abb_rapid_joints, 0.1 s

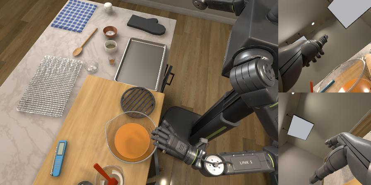R joints 53 34 -17 113 -112 50 -77, 555 -100 586, 12 98 17, 99 -10 -13, 81, tips 13 -10 103, 18 89 104, 3 90 105, -11 90 102, -24 88 86. L joints -62 16 54 128 -37 33 90, 269 432 248, 78 -11 -62, -62 4 -78, 0, tips 54 -80 67, 20 -68 88, 4 -71 93, -11 -66 89, -26 -58 77. Torso joints 918. Camera 303 630 881, 14 -47 -87, -92 -38 6
T_ROB_R: MoveAbsJ [52.7,34.2,-16.9,112.6,-111.8,50.0,-77.5], vmax, fine, tool0;
T_ROB_R: g_MoveTo 80.6;
T_ROB_R: Set_thumb [12.5,-10.3,103.3];
T_ROB_R: Set_index [17.8,89.0,104.3];
T_ROB_R: Set_middle [3.3,89.6,105.3];
T_ROB_R: Set_ring [-10.6,89.9,102.2];
T_ROB_R: Set_little [-23.6,87.9,85.8];
T_ROB_L: MoveAbsJ [-61.6,15.5,54.3,128.1,-36.8,33.2,89.8], vmax, fine, tool0;
T_ROB_L: g_MoveTo 0.0;
T_ROB_L: Set_thumb [54.3,-80.2,66.7];
T_ROB_L: Set_index [19.5,-67.5,88.4];
T_ROB_L: Set_middle [3.9,-70.6,93.0];
T_ROB_L: Set_ring [-11.2,-65.5,89.1];
T_ROB_L: Set_little [-26.2,-57.9,76.8];
Set_torso [917.9];

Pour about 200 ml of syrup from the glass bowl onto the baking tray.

T_ROB_R: MoveAbsJ [52.6,34.2,-16.9,112.6,-111.8,49.9,-77.6], vmax, fine, tool0;
T_ROB_L: MoveAbsJ [-56.2,8.5,52.1,126.2,-34.7,33.6,89.3], vmax, fine, tool0;
T_ROB_L: Set_thumb [54.1,-80.5,67.0];
T_ROB_L: Set_index [19.6,-67.7,88.8];
T_ROB_L: Set_middle [3.9,-70.4,92.9];
T_ROB_L: Set_ring [-11.3,-65.4,89.0];
T_ROB_L: Set_little [-26.3,-58.4,77.2];
